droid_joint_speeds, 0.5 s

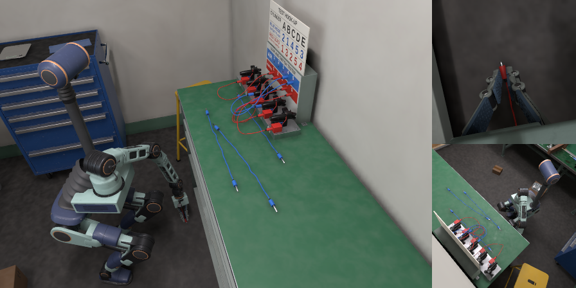R joints -67 113 -12 57 2 18 134, 286 293 24, 12 -21 -97, -90 -43 -2, 11. Torso joints 28. Base. Camera 669 -1027 1772, -8 76 -64, 100 6 -6

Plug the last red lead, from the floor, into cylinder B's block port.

[-0.06, -0.50, 0.02, 0.72, 0.02, -0.22, -0.07, 1.00, 0.000, 0.000, 0.000, 0.000]
